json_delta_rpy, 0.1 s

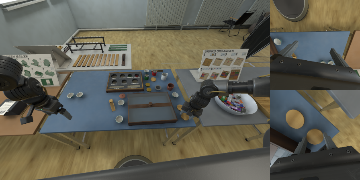R 401 -411 35, 0 0 -100, -67 -74 0, 55. L 400 359 223, 0 0 -100, 31 95 0, 110. Base. Camera 128 -9 694, 65 -7 -76, -11 -99 0

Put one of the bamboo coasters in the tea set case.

{"right": {"position": {"x": -0.3, "y": 0.2, "z": 12.1}, "grip": 0.47}}
